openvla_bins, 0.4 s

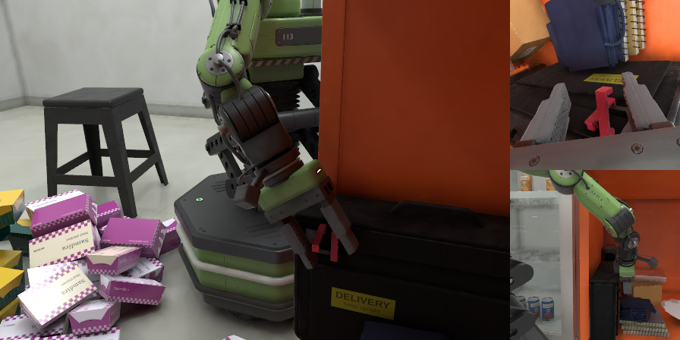R 105 114 581, 51 86 3, -74 42 52, 58. Camera 538, -3 -93 -36

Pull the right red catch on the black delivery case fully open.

135 130 136 131 123 116 157
